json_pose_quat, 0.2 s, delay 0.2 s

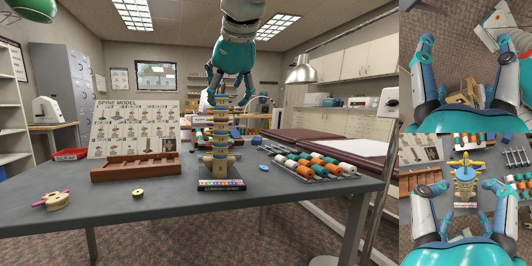R 471 -270 276, 66 -32 -68, -74 -43 -51, 78, tips 0 -45 123, 45 0 123, 0 46 124, -45 0 123. L 361 259 308, 0 0 -100, 0 -100 0, 126, tips 0 73 123, 73 0 123, 0 -73 123, -73 0 123. Base. Head -27 11. Camera 161 -42 247, 88 -44 -19, -45 -89 0
{"right": {"position": [0.471, -0.270, 0.276], "rotation": [0.066, -0.750, 0.528, -0.393], "gripper": 0.078, "thumb": [0.000, -0.045, 0.123], "index": [0.045, 0.000, 0.123], "middle": [0.000, 0.046, 0.124], "ring": [-0.045, 0.000, 0.123]}, "left": {"position": [0.361, 0.259, 0.308], "rotation": [0.000, 1.000, 0.000, -0.001], "gripper": 0.126, "thumb": [0.000, 0.073, 0.123], "index": [0.073, 0.000, 0.123], "middle": [0.000, -0.073, 0.123], "ring": [-0.073, 0.000, 0.123]}, "base": [0.000, 0.000, 0.000], "head": [-0.466, 0.193]}

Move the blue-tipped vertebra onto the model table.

{"right": {"position": [0.520, -0.292, 0.277], "rotation": [0.072, -0.749, 0.525, -0.398]}, "head": [-0.466, 0.195]}
